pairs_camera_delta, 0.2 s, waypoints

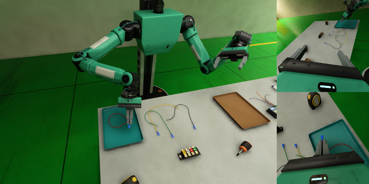R -43 146 644, -2 100 9, -100 -2 1, 3. L 470 -136 695, -56 80 -23, -58 -18 79, 110. Camera 622, 1 -73 -68

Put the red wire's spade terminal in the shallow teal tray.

R: position x=+9 y=+44 z=+16 rotation rx=+2.1 ry=-2.4 rz=-2.0 grip=-2 | L: position x=+0 y=+0 z=+0 rotation rx=-0.1 ry=+0.0 rz=+0.0
